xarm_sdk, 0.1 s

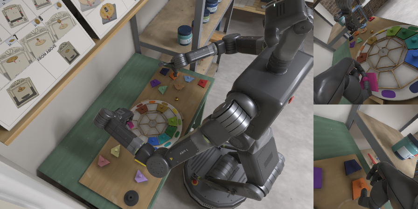R 517 -90 41, 0 0 -100, 74 -67 0, 14, tips 17 26 107, 17 68 108, 7 43 74, -10 41 66, -22 39 60. L 445 368 77, 0 0 -100, -20 98 0, 2, tips 18 -34 106, 18 -57 108, 7 -45 62, -10 -42 56, -22 -42 51. Base. Camera -90 641 1051, 42 -39 -82, -73 -68 -6
right.set_servo_cartesian([516.9, -90.0, 40.5, -179.9, -0.1, 47.9])
right.set_gripper_position(125)
right.move_thumb(17.3, 26.3, 106.7)
right.move_index(17.2, 67.9, 107.5)
right.move_middle(6.6, 43.1, 74.1)
right.move_ring(-9.8, 40.6, 66.0)
right.move_little(-21.5, 38.7, 59.8)
left.set_servo_cartesian([444.8, 368.3, 77.4, 179.9, 0.2, -168.5])
left.set_gripper_position(22)
left.move_thumb(17.9, -33.8, 106.0)
left.move_index(18.3, -57.3, 108.4)
left.move_middle(6.6, -45.3, 62.3)
left.move_ring(-10.0, -42.2, 56.1)
left.move_little(-22.0, -41.8, 50.7)
base.move(0.0, 0.0, 0.0)

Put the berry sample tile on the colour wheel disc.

right.set_servo_cartesian([516.6, -89.8, 40.6, -179.9, -0.1, 47.9])
right.set_gripper_position(127)
right.move_thumb(17.2, 26.3, 106.7)
right.move_index(18.0, 68.7, 107.7)
right.move_middle(6.6, 43.1, 74.2)
right.move_ring(-9.8, 40.6, 65.5)
right.move_little(-21.3, 38.6, 59.8)
left.set_servo_cartesian([448.3, 347.0, 70.9, 179.9, 0.2, -185.5])
left.set_gripper_position(0)
left.move_thumb(18.1, -38.4, 103.6)
left.move_index(19.5, -50.4, 105.0)
left.move_middle(6.6, -44.5, 62.8)
left.move_ring(-10.5, -41.7, 56.8)
left.move_little(-21.6, -41.8, 50.5)
